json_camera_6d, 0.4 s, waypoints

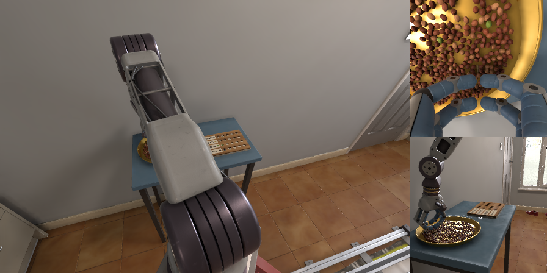R -284 3 1015, 3 60 80, -99 -7 9, 4, tips 18 -10 130, 18 10 131, -18 10 131, -18 -10 131. Head -69 42. Camera 707, 0 -75 -66
{"arm": {"position": [-0.284, 0.003, 1.015], "rotation": [-0.113, 0.795, -0.596, -0.993, -0.074, 0.089], "gripper": 0.004, "thumb": [0.018, -0.010, 0.130], "index": [0.018, 0.010, 0.131], "middle": [-0.018, 0.010, 0.131], "ring": [-0.018, -0.010, 0.131]}, "head": [-1.198, 0.727]}

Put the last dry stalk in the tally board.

{"arm": {"position": [-0.285, 0.024, 1.030], "rotation": [-0.074, 0.797, -0.600, -0.997, -0.053, 0.052], "gripper": 0.003, "thumb": [0.018, -0.010, 0.130], "index": [0.018, 0.010, 0.131], "middle": [-0.018, 0.010, 0.131], "ring": [-0.018, -0.010, 0.131]}, "head": [-1.197, 0.728]}
